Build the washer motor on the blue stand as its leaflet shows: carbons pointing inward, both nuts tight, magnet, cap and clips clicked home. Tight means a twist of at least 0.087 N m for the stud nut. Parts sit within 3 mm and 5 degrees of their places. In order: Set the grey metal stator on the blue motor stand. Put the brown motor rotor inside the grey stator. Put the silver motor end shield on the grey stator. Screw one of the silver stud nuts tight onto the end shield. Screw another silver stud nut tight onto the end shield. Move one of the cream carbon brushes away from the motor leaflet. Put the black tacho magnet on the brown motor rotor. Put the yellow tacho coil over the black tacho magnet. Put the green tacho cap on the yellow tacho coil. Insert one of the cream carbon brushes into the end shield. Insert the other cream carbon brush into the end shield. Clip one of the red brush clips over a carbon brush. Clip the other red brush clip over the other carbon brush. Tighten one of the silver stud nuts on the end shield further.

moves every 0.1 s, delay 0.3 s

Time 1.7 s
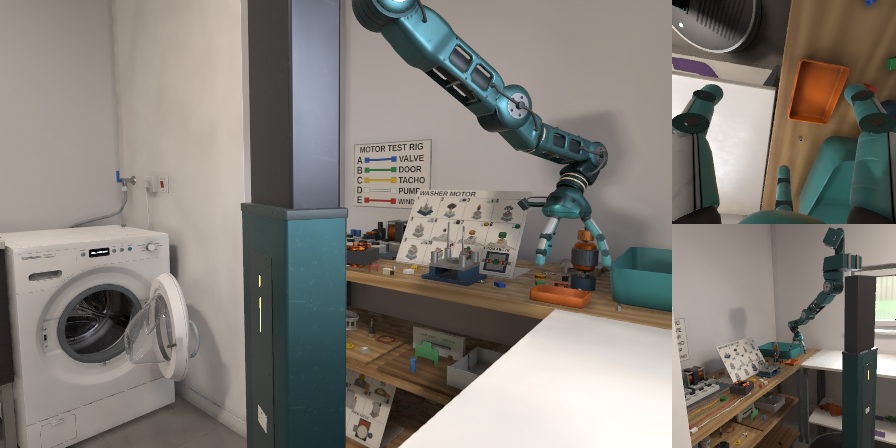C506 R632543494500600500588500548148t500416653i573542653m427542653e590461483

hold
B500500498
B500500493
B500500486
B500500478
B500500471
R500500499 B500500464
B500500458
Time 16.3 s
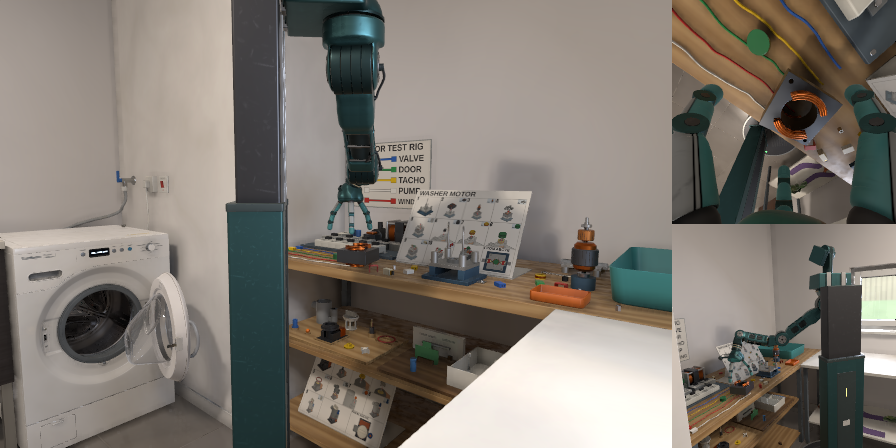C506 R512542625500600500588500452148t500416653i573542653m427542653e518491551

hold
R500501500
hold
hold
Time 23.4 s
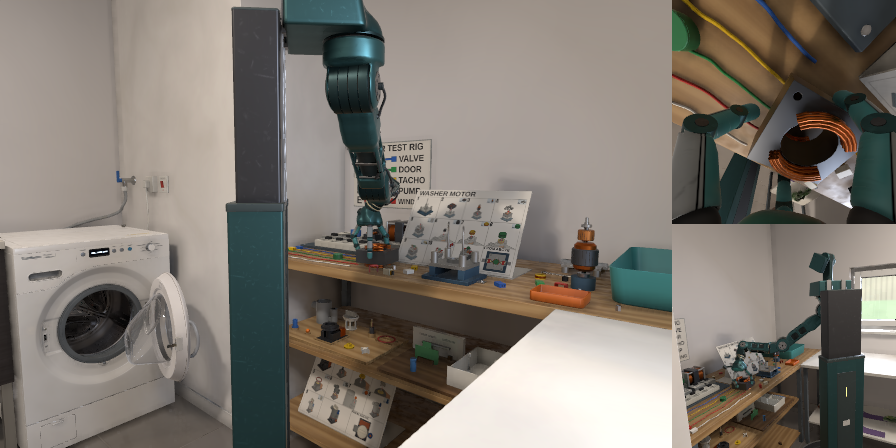C506 R528562622500600500584500446103t500462651i561535653m439535653e526502549

Ri485491498m516491498
Rt500495500i482490499m518490499
Ri480488500m520488500
Ri478487500m522487500
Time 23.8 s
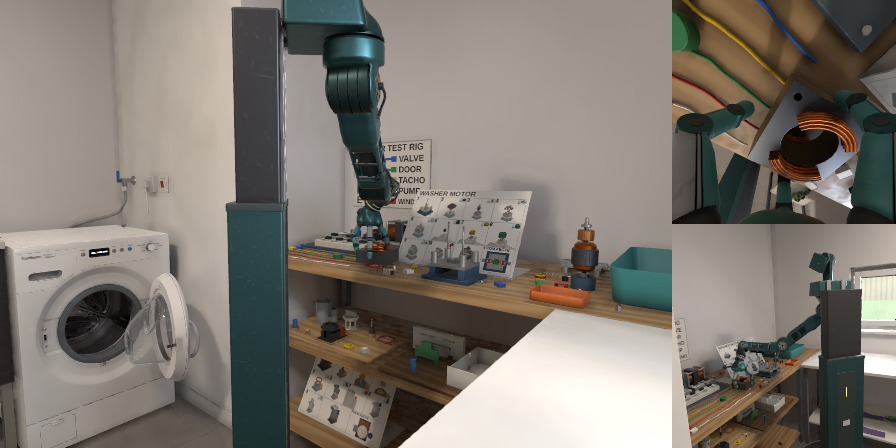C506 R528562622500600500584500446114t500447653i562536652m438536652e526502549

Ri476486500m524486500
Ri474485500m526485500
Ri472484499m528484499
Ri470482499m530483499
Ri468481499m532481499
Ri466480498m534480498
Ri464479498m536479498
Ri462478497m538478497
Ri460477497m540477496
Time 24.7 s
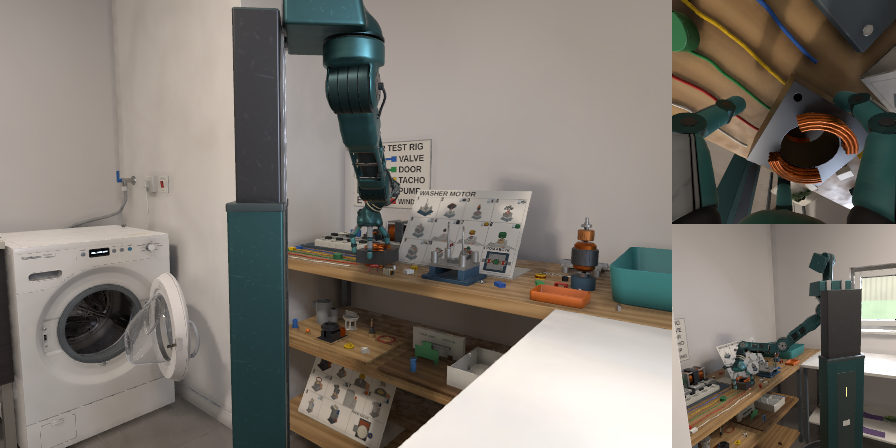C506 R528562622499600500584501446116t500442653i561535651m439535651e526502548

Ri459476496m542476496
Ri457475495m544475495
Ri455474494m545474494
Ri454474494m546473494
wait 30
R499495500e499497501
R499490500e499491501
R499483500e499484501
R500473500e499478501
R500465500e499475502
R500462499e499475502
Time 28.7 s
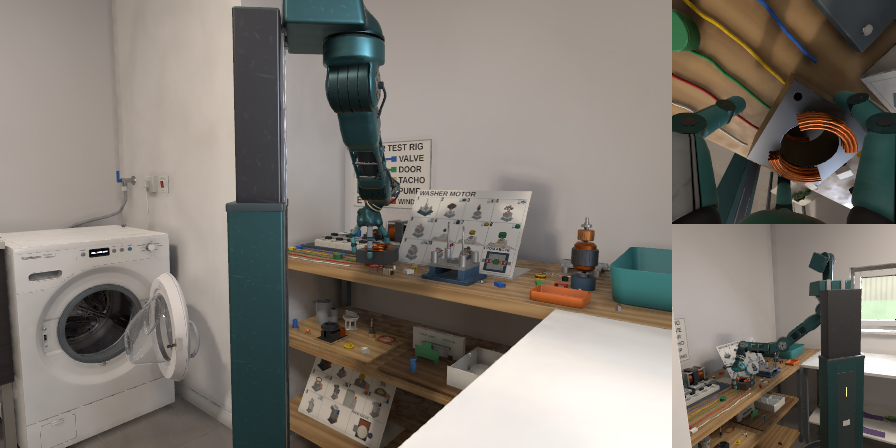C506 R528562622499600500584501446116t500442653i561535651m440535652e526501548

R500466499e498476502
R500471499e498476502
R500472499e498476502
R499473499e498476502
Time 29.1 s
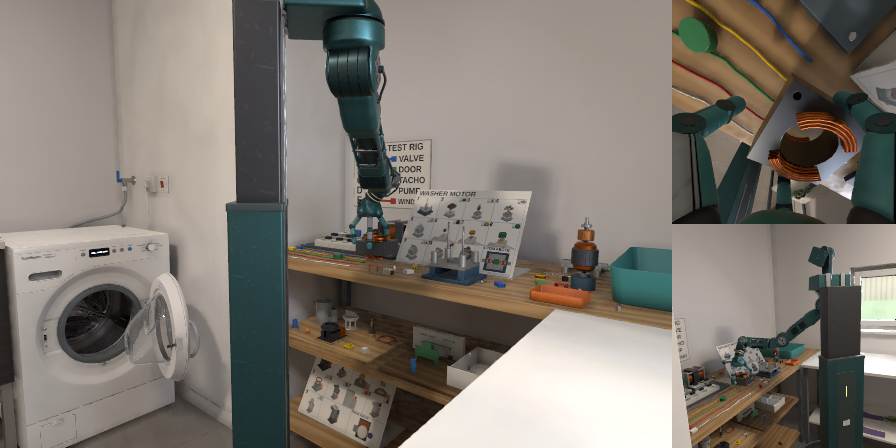C506 R528552622498600501584502446116t500442653i561535652m439535652e526493548

R499471499e498476502
R499471498e498476502
R500470499e498476502
R500473498e498477502
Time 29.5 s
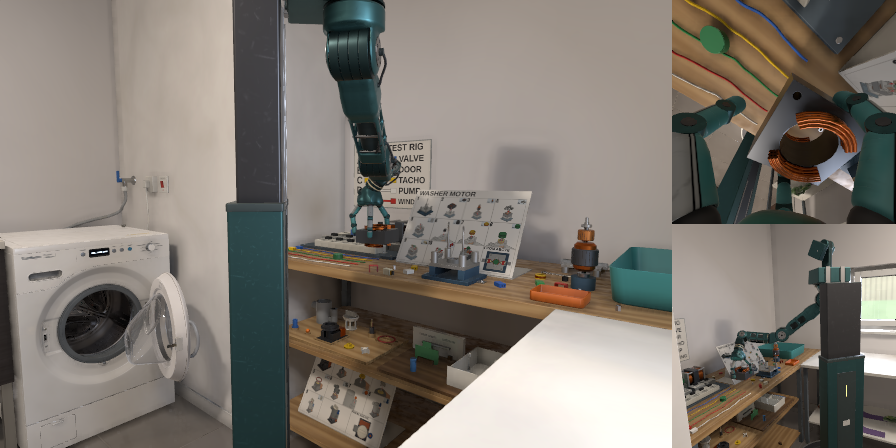C506 R528543622498600501584502446116t500442653i561535652m439535652e527484548

R500473499e498477502
R499474498e498477502
R499471498e498477502
R499472498e498477502
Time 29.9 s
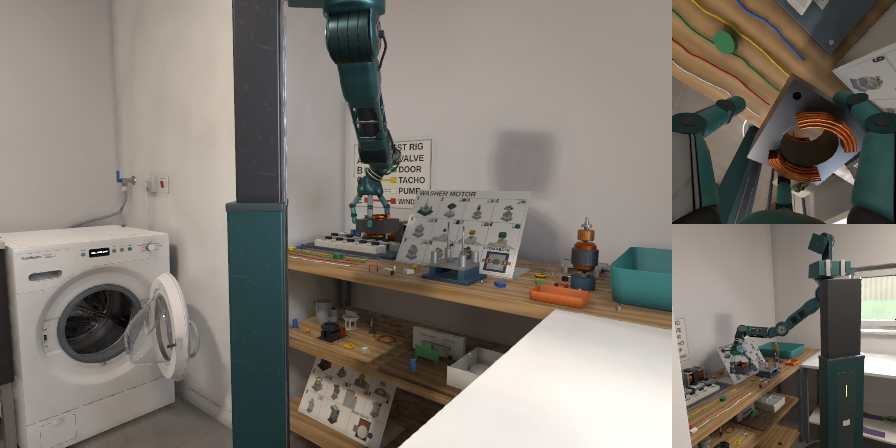C506 R528534622498600501584502446116t500442653i561535652m439535652e527475548

R500472498e498477502
R500474498e498476502
R500477498e498476502
R499482499e498481502
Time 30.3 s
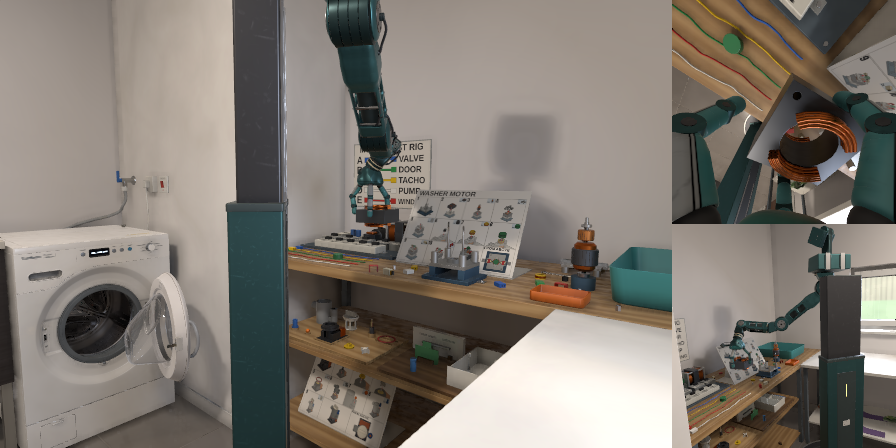C506 R528525622498600501584502446116t500442653i561535652m439535652e526466548

Re498490502
hold
hold
hold
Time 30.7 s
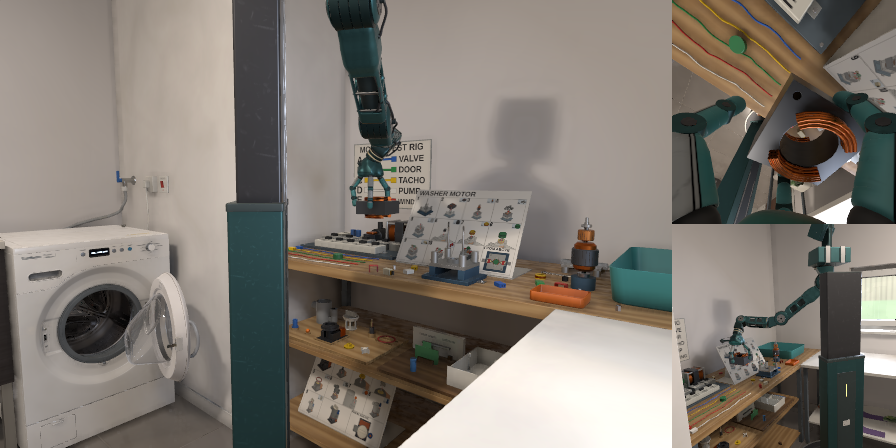C506 R528519622498600501584502446116t500442653i561535652m439535652e527458548

hold
hold
hold
hold
hold
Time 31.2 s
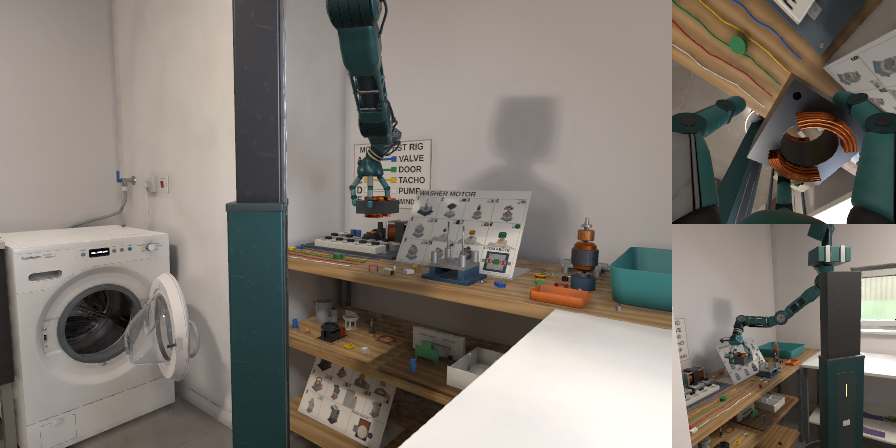C506 R528519622498600501584502446116t500442653i561535652m439535652e526457548

hold
R508492495500501499500
R517490491500501500500
R526489486500502500500
R531488483499502499500
R534489480499502499500
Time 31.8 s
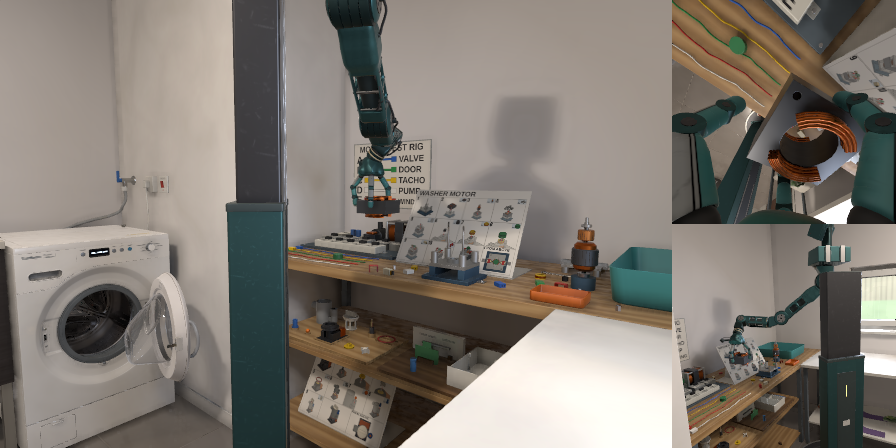C506 R530518622497600501584503445116t500442653i561535652m439535652e527458548

R535488479499502498500
R534487477499502498500
R532487476499502498500
R532488474499502498500
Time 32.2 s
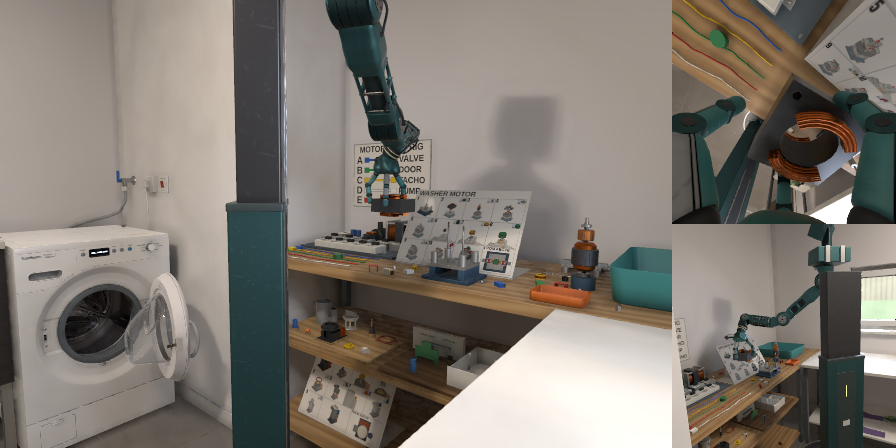C506 R543516615495600502582505443116t500442653i561535652m439535652e533460543

R532488472498502498500
R531487470498502498500
R530487470499502498500
R528487470499502497500
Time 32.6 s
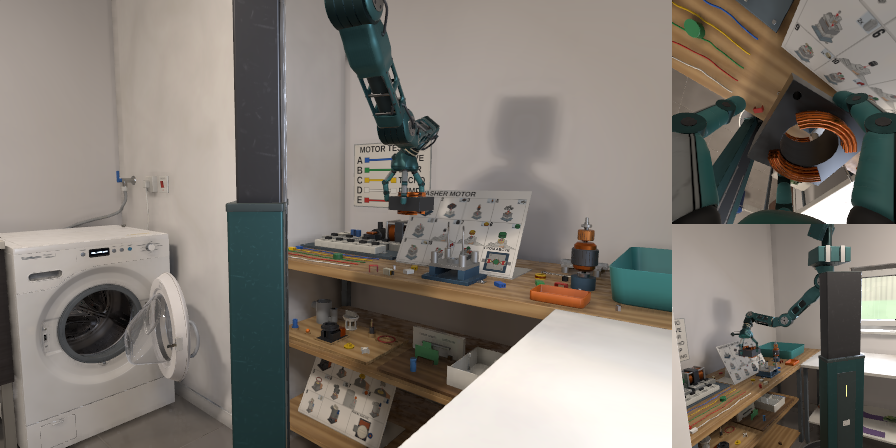C506 R557514606496600503580505441116t500442653i561535652m439535652e539463538

R526488469498502497500
R523489470498502498500
R521489471498502498500
R518490472
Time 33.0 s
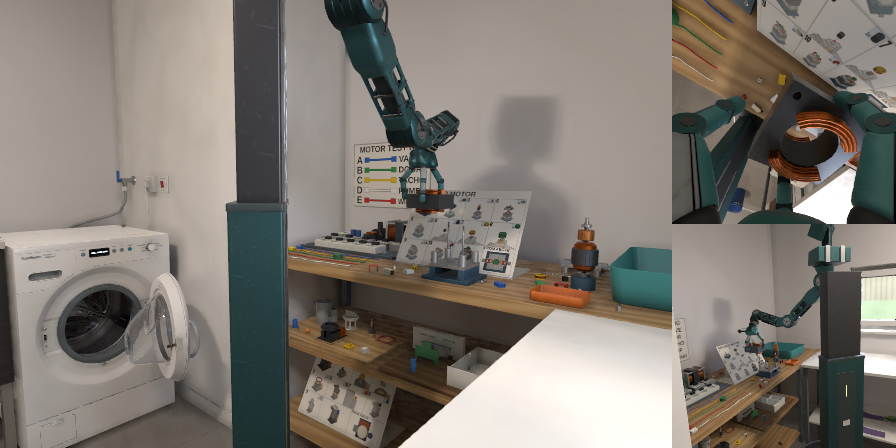C506 R570512594497600502579504438116t500442653i561535652m439535652e545466531

R515490474498501497500
R512491478498501497500
R510492480
R508495484499501498500
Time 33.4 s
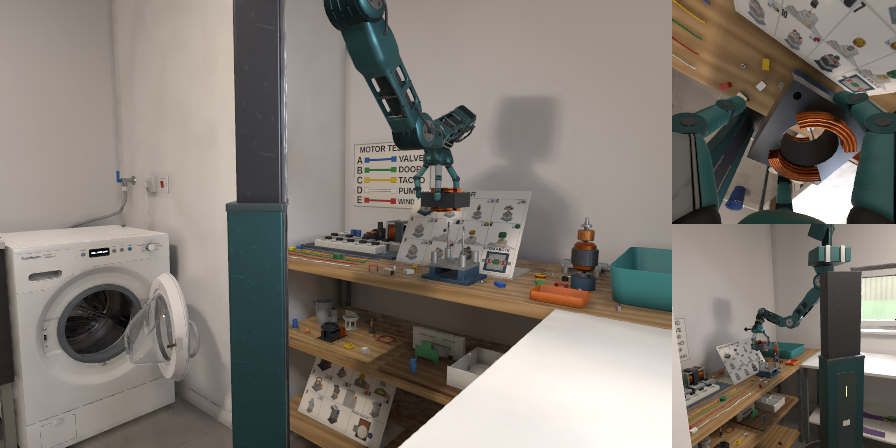C506 R579510583497600502577503436116t500442653i561535652m439535652e549468525

R506497487
R503500492498501498500
R501502495
R499505497
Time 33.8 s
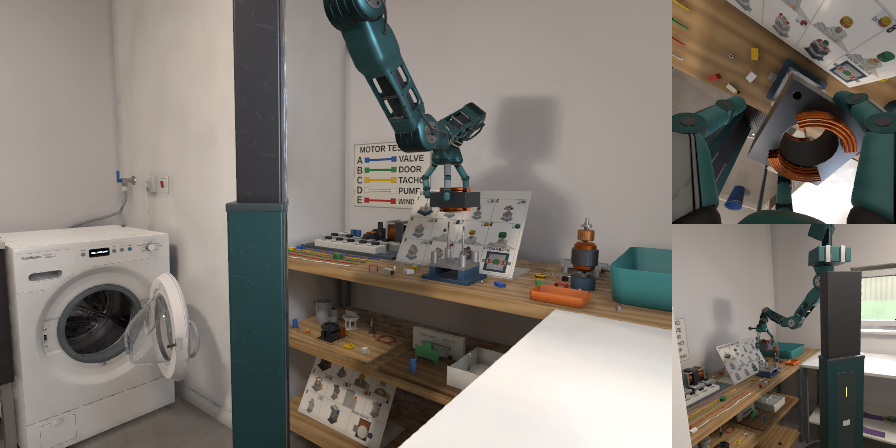C506 R583510576498600502576503435116t500442653i561535652m439535652e550470521

R499505498
R499501498
hold
hold
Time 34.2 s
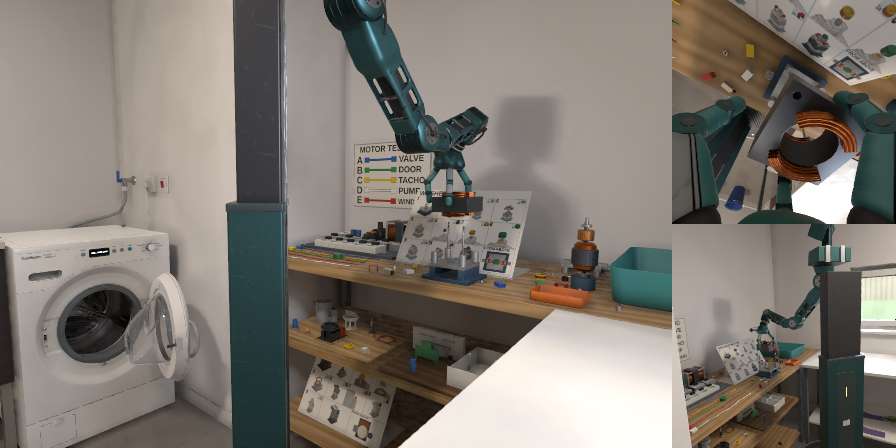C506 R584514574498600501576502435116t500442653i561535652m439535652e550471519

hold
R498493499
hold
hold
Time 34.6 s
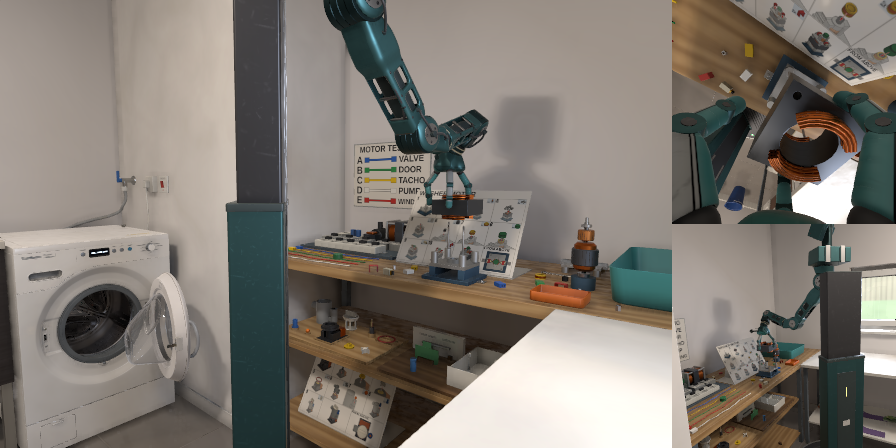C506 R584516574498600501576502435116t500442653i561535652m439535652e550471519

hold
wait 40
R498497499
R497501499500499498500
R496506498
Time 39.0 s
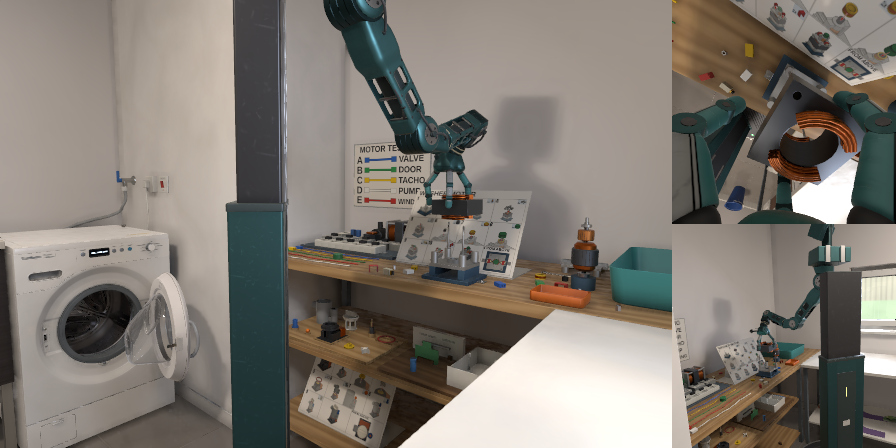C506 R584516574498600501576502435116t500442653i561535652m439535652e550471519

R498506498
R499502499
R499496499
hold
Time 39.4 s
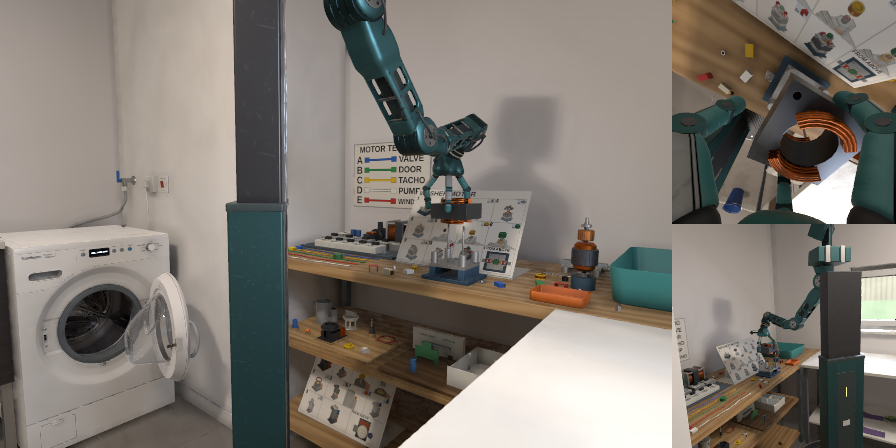C506 R584519574498600502576503436116t500442653i561535652m439535652e549472518

hold
hold
hold
hold
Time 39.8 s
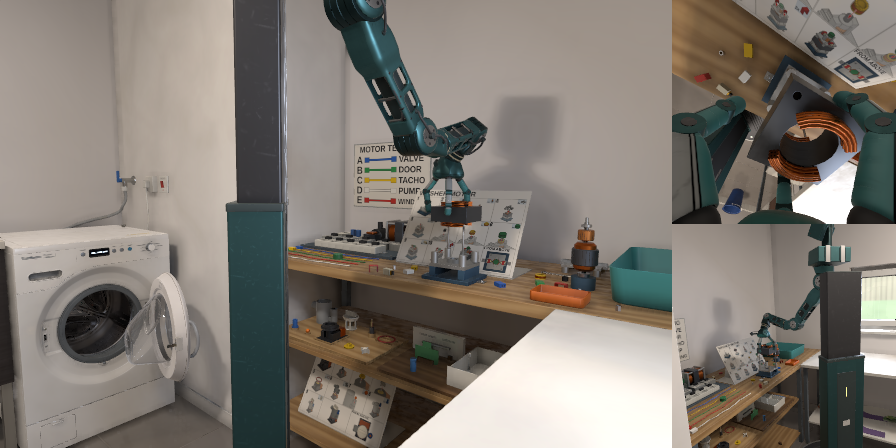C506 R584521574498600502576503435116t500442653i561535652m439535652e549472518

hold
hold
hold
hold
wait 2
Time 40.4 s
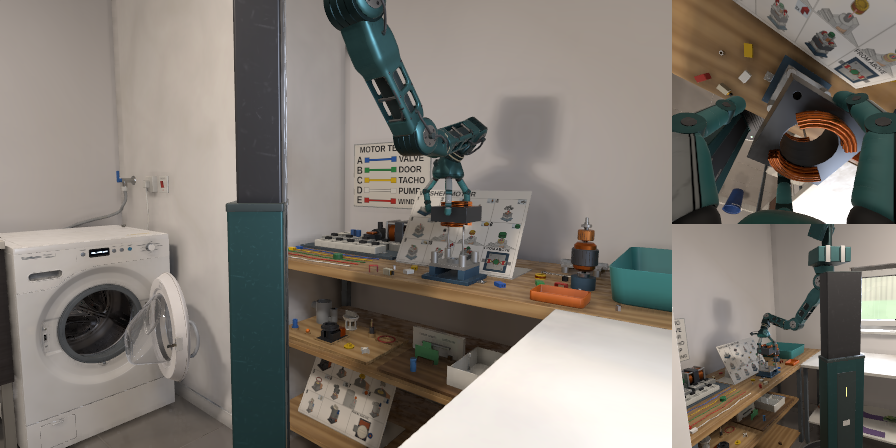C506 R584521574498600502576503435116t500442653i561535652m439535652e549472518

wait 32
R499495499499501499500
R499496499
R499497499
R500498499
R499498499
R499498499
R498499499
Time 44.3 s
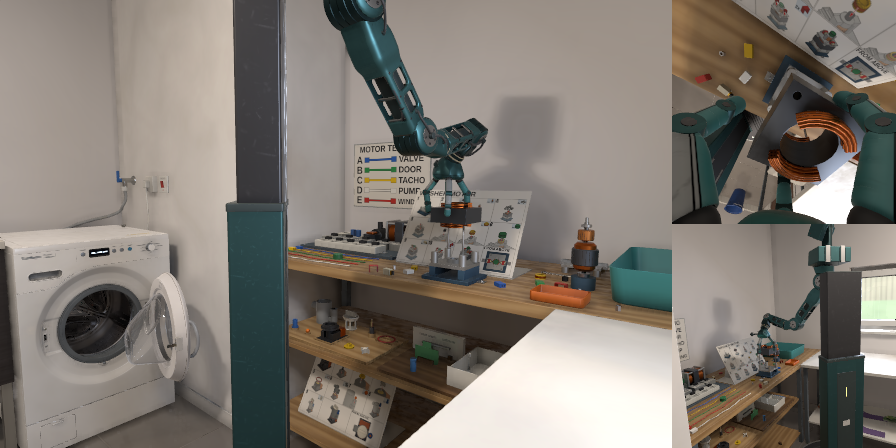C506 R584522574497600502576503435116t500442653i561535652m439535652e549472518

R499501499
R499502499
R499501499
R499498499
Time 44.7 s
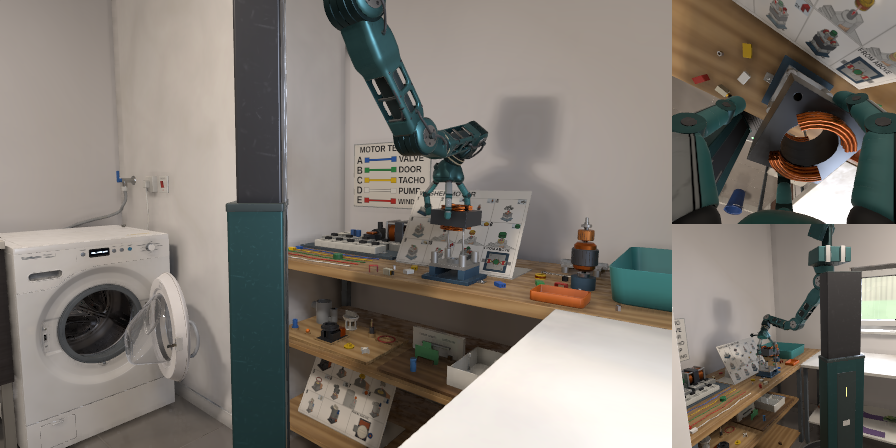C506 R584524574497600502576503435116t500442653i561535652m439535652e549472518

R499495499
hold
hold
hold
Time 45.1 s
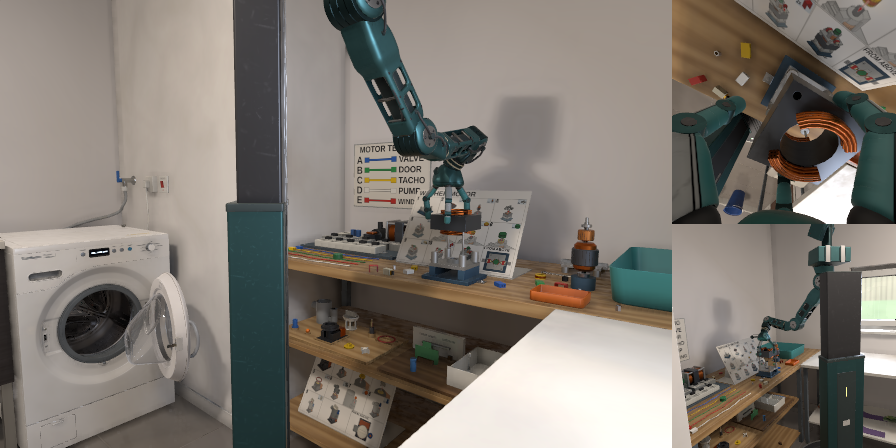C506 R584527574497600502576503435116t500442653i561535652m439535652e548472518

hold
hold
hold
R499503499
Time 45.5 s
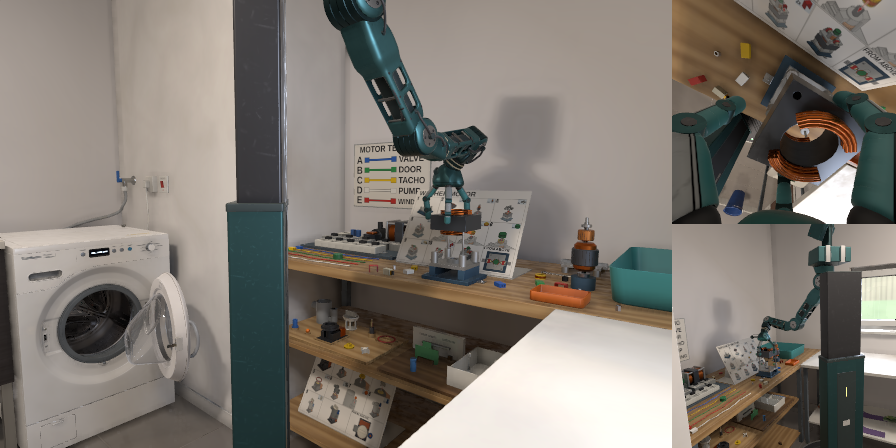C506 R584527574497600502576503435116t500442653i561535652m439535652e548472518

R499512499
R499517499
R500516499
R500516499
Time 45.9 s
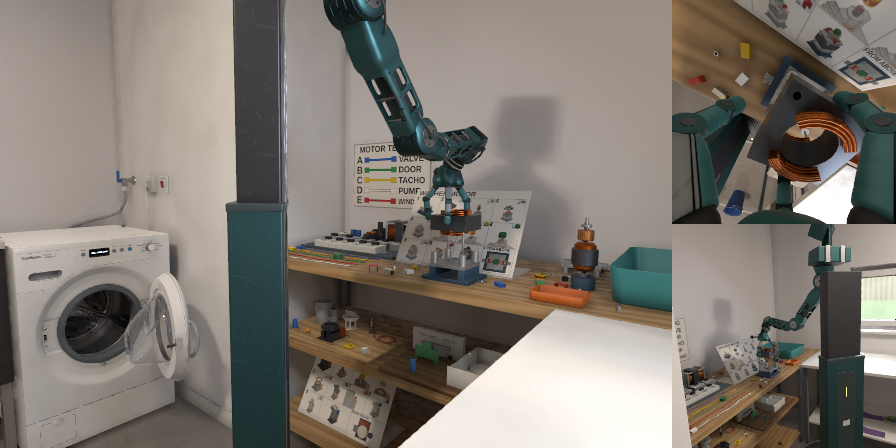C506 R584528574498600502576503435116t500442653i561535652m439535652e548472518

R499515499
R499510499
R499505499
R500502500
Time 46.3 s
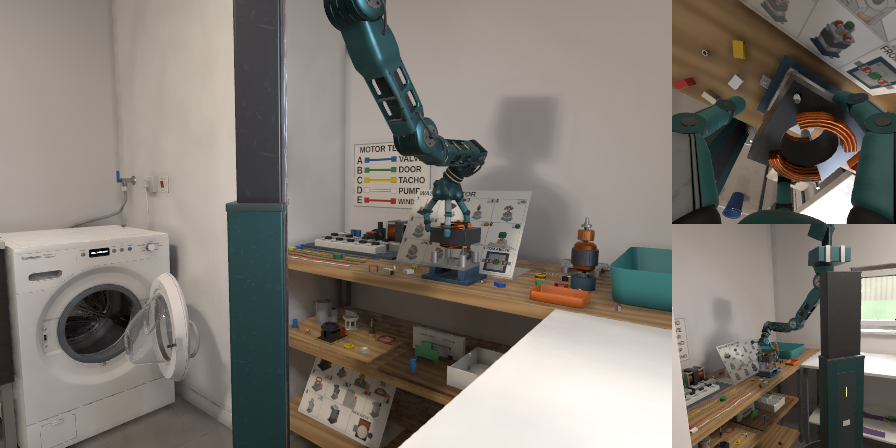C506 R584538574497600502576503435116t500442653i561535652m439535652e549472518

R500501500
R499498499
hold
hold
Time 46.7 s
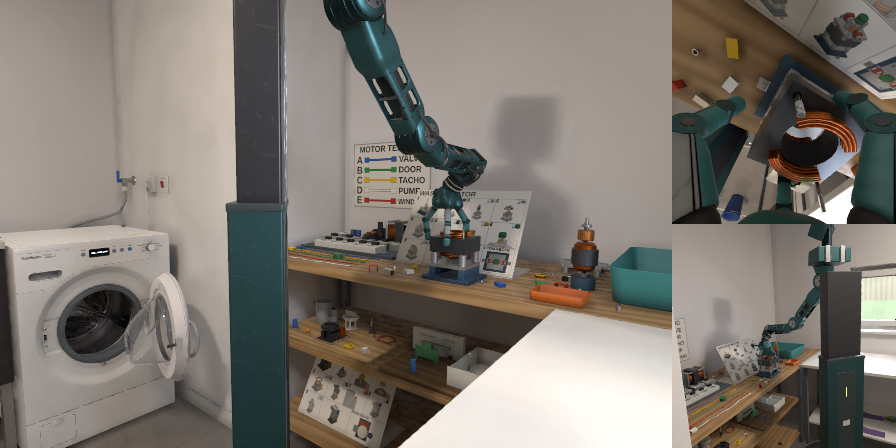C506 R584544574497600502576503435116t500442653i561535652m439535652e550471519

R499497499
hold
hold
hold
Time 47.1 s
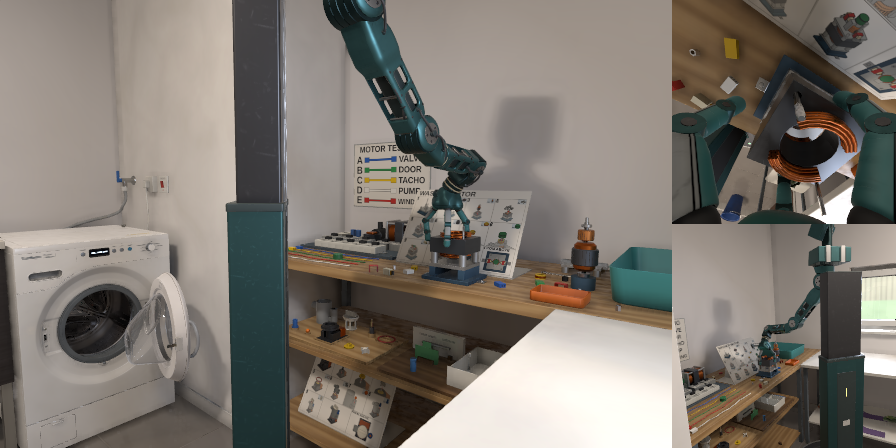C506 R584544574498600502576503435116t500442653i561535652m439535652e550471519

hold
Rt500486500i464479500m536479500
R499496499t500484500i469482503m531482503
R499495499t500478500i475486508m524486508
R499495499i478487507m522487507
Ri480488506m520489506
R499498499t500496499i482489504m517490504
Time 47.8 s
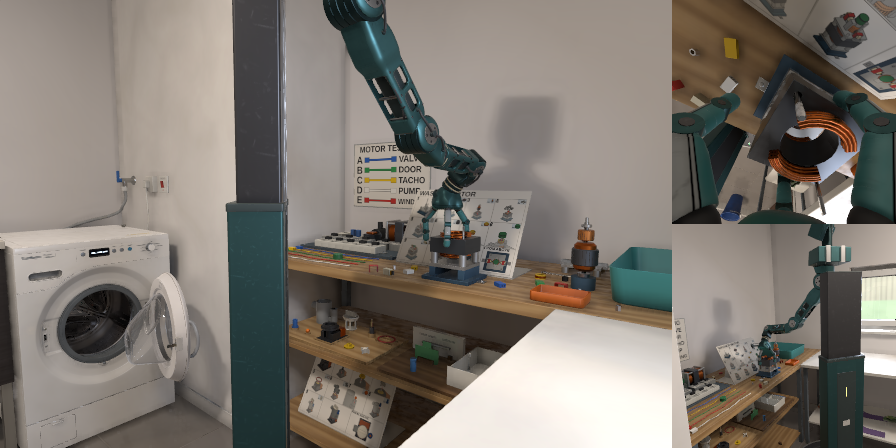C506 R584544574498600501576502435123t500431653i561535653m439535653e550471519

Rt500499499i484490503m515491503
Ri485492503m513493503
Ri487493502m511494502
Rt500500501i489494502m508495502
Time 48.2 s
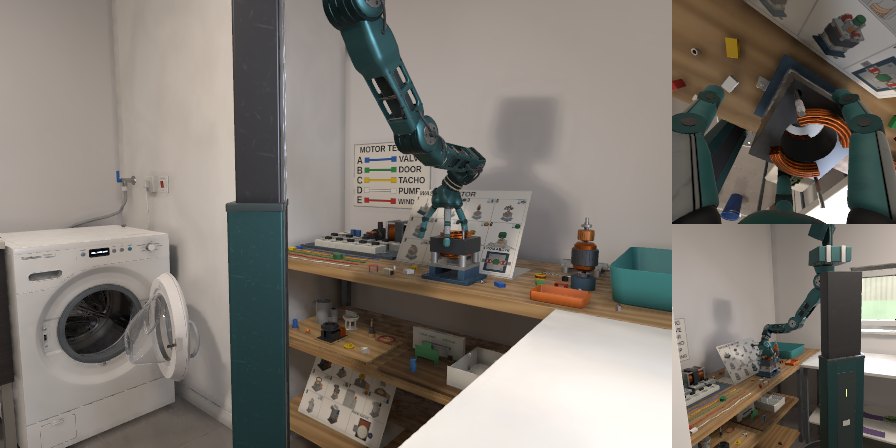C506 R584542574499600501576502435134t500417653i562536657m439535657e549471519

R500497499t500506501i500500499m498501499
R500486499t500514501i507504497m491505496
R501473499500501500500t500515500i509505496m490506495
R503461497499502501500t500512499m491505496
R509456492498504502500t500508500i505503498
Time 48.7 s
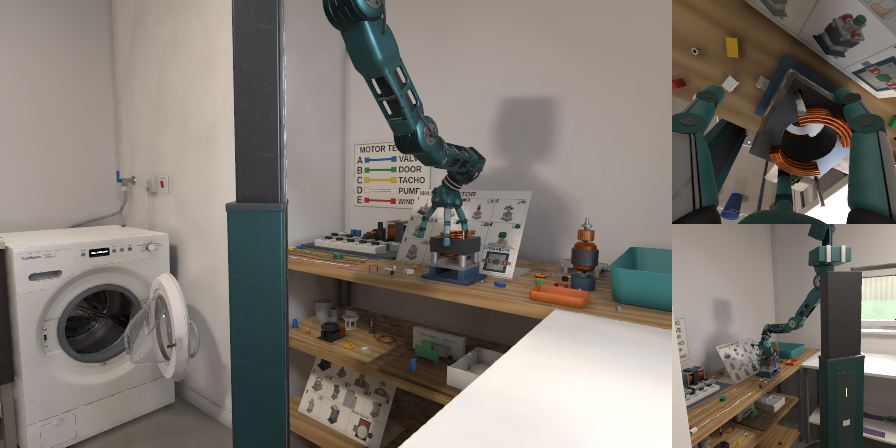C506 R584542574498600501576502435134t500420653i564537656m437536657e549471519

R524467480494510504500t500506500
R539482467491517506500t500504500
R546489458491520505500
R546487455493521502500
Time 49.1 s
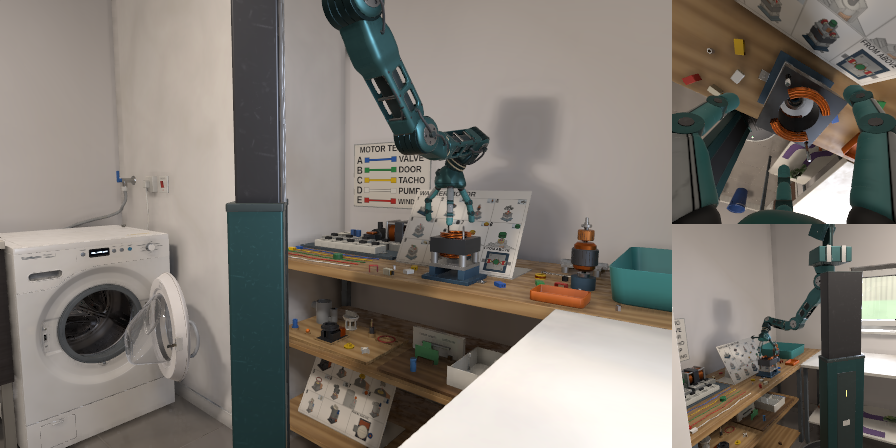C506 R586526572497600499573502432138t500435653i572542653m428542653e550472518

R543485454495521498500
R539483454497520495500
R533483457499518493500
R526484462500516492500t500492501i495497502m505497502
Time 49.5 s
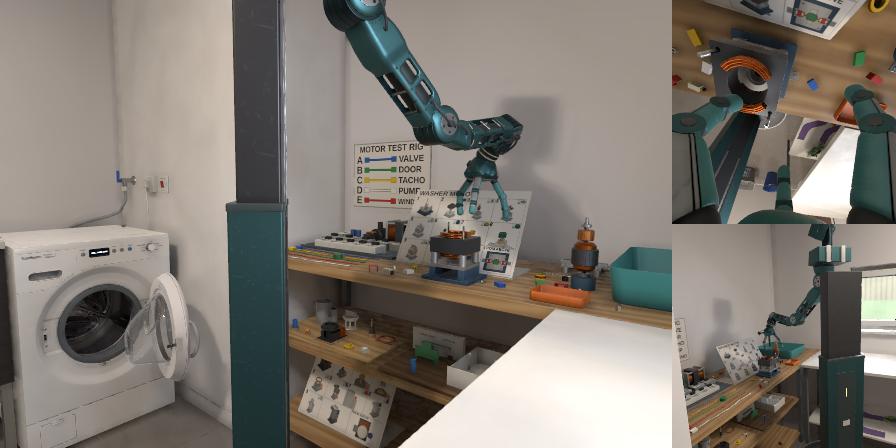C506 R604521554490599490551496414136t500438653i573542653m427542653e560466514

R519487470500512493500t500502502i483490505m517490505
R512491479500508494500t500495500i497498500m503498500
R506495489t500503499i496498498m504498498
R502498497i499499496m502499496
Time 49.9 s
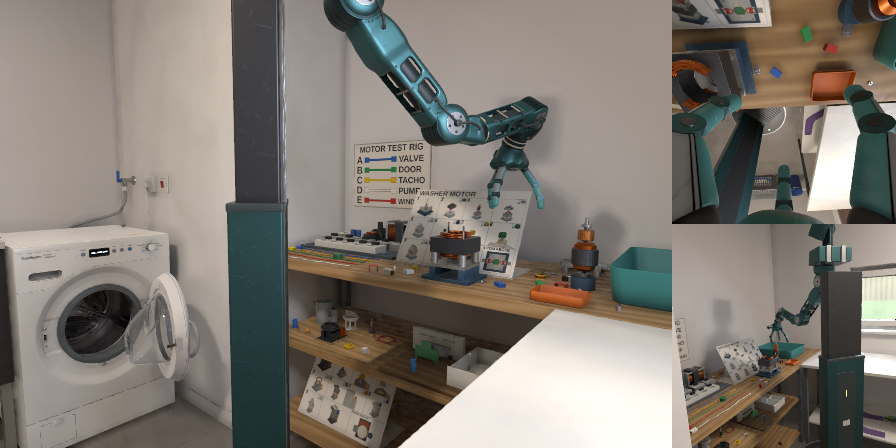C506 R618514538497600491527492404136t500435653i571541654m429541654e564467504

R500499500499500500500t500503499i495497498m505497498
R500500501t500504500i492495499m508495499
Rt500505500i490494500m510494500
Rt500505500i490494500m510494500
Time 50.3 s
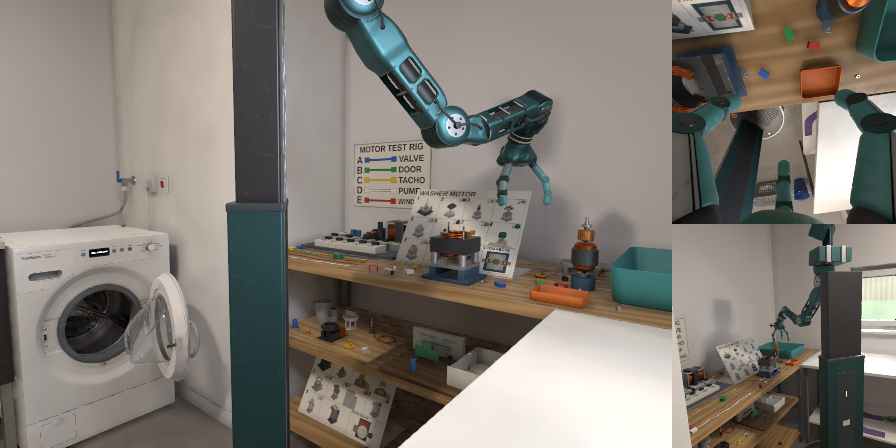C506 R620512533500600491522491403121t500437653i562536653m438536653e563469501

Rt500504500i490494500m511494500
Rt500504500i490494500m510494500
Rt500505500i490494500m510494500
Rt500506500i490494500m510494500
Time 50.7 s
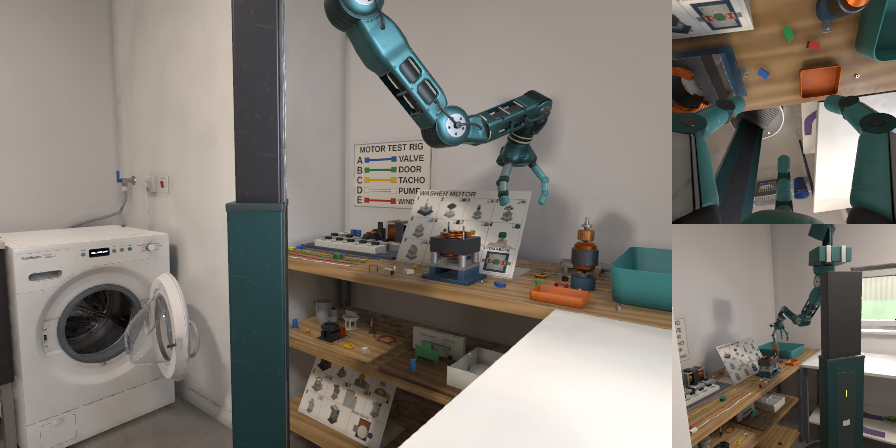C506 R620512534500600490522491403101t500442653i551530653m449529652e563468501

Rt500507500i490494500m510494500 B503500502
Rt500509500i496497500m504497500 B513500509
Rt500511500i496498500m504498500 B528500519
Rt500511498i486492496m514492496 B543501530
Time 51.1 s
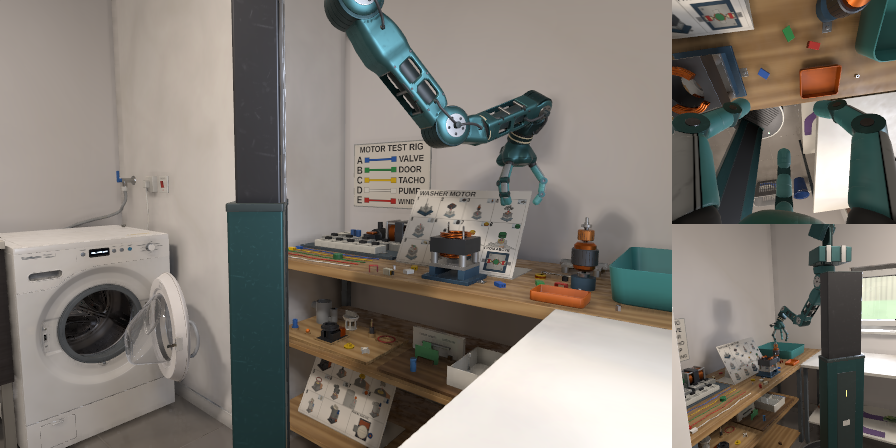C506 R620512534500600490522491403079t500448653i540523653m461523652e563468501

Rt500501500i499499500m501499500 B553502537
Rt500501500i499500500m501500500 B557502540
R502502502t500500501i505503502m494503502 B555502537
R498499501 B547501531
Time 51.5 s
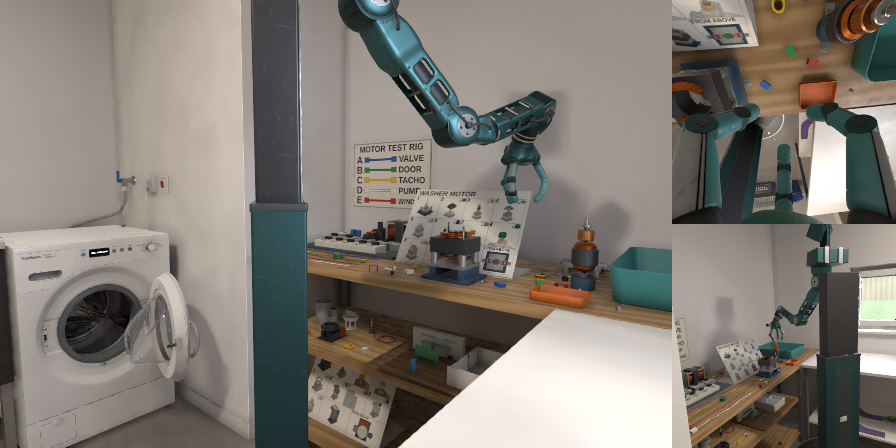C506 R628511543502600491528491404056t500461652i530517651m470517651e572469506

B534501522
B516500511
R496497497
R496497497
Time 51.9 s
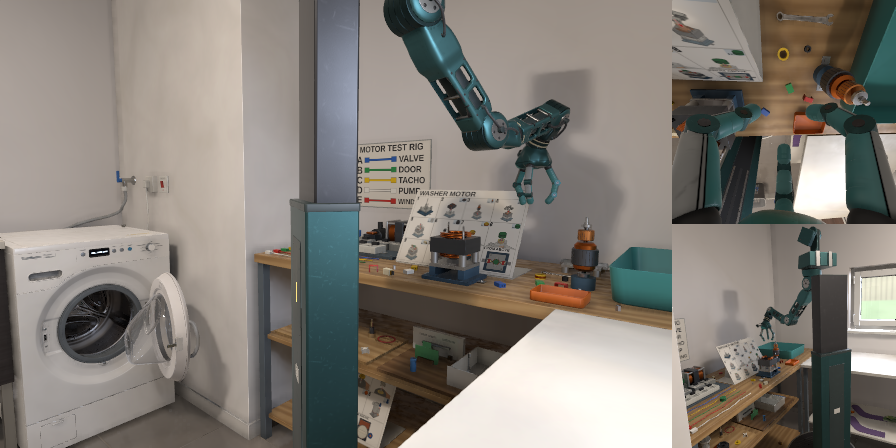C506 R645513560501600490537491408061t500460653i533519653m467519653e591468518

hold
hold
hold
hold
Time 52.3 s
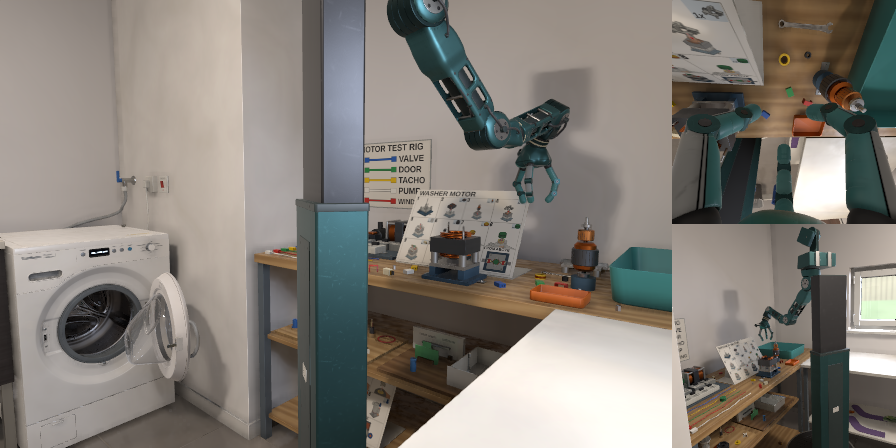C506 R645512561502600491538491408061t500461653i533519653m466520653e594468520

hold
hold
R507498492501507500500
R518498484501516500500
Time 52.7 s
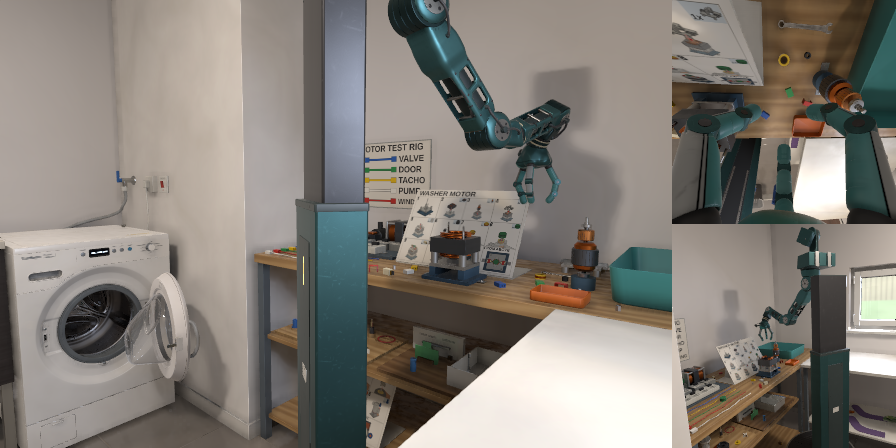C506 R645512562502600491538491408061t500461653i533519653m466520653e594468520

R530498475502524499500
R537498469503530499500
R541496461504535499500
R539496459505535498500
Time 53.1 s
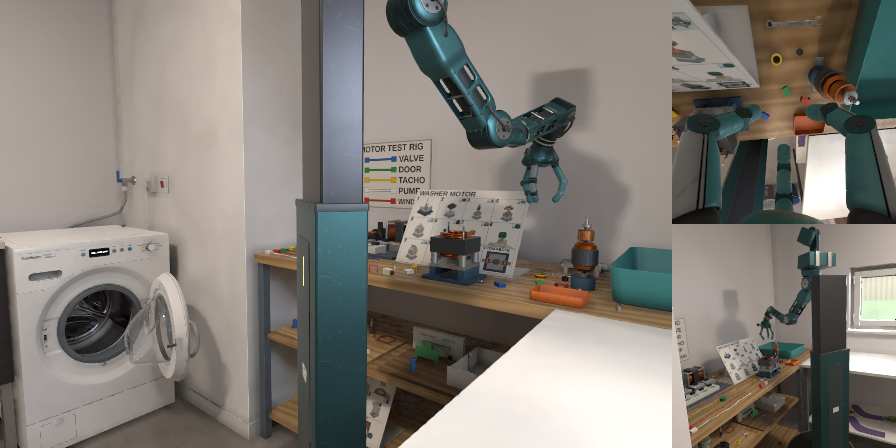C506 R649511558501600491524492403061t500461653i533519653m466520653e596468518

R531505465505529498500
R522517474504521498500
R512523487501511499500
R504521496
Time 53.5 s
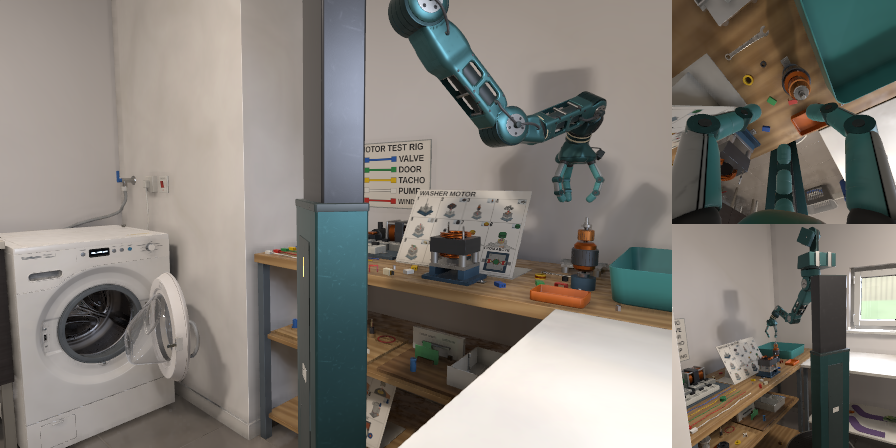C506 R666510542499600498477498403061t500461653i533519653m466520653e600467510

R500513500
hold
hold
hold
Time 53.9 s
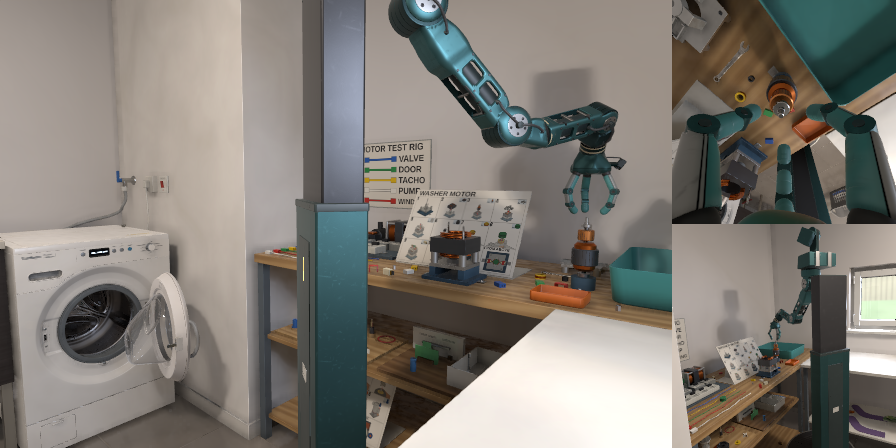C506 R670519537500600500463500407061t500461653i533519653m466520653e600468506

hold
hold
hold
hold
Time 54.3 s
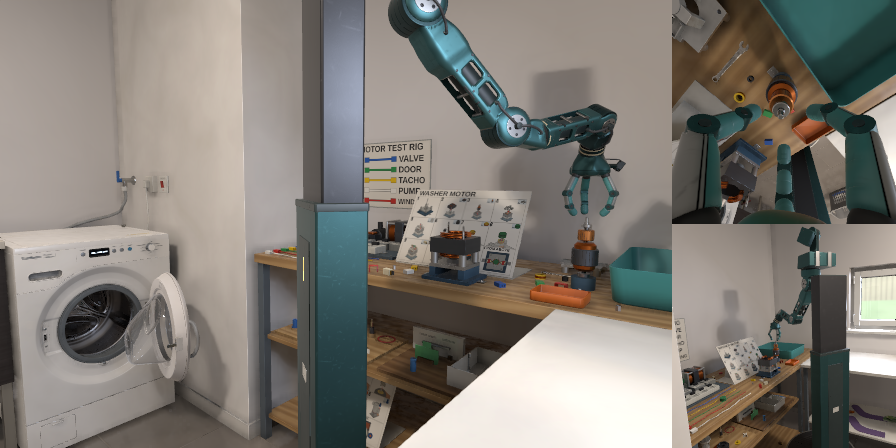C506 R670519537500600500464500407061t500461653i533519653m466520653e600468506

hold
R502506503
R504513505501500500500
R504518505
